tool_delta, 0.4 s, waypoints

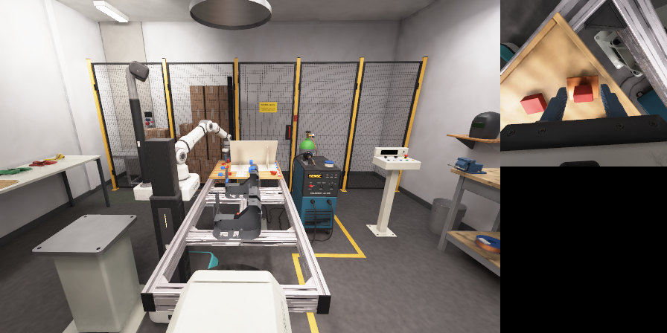R -224 557 2028, 0 100 1, 60 -1 80, 51. Base. Camera 638, 0 30 96, 100 0 0

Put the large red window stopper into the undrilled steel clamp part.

R500500500500500500460 B500500500
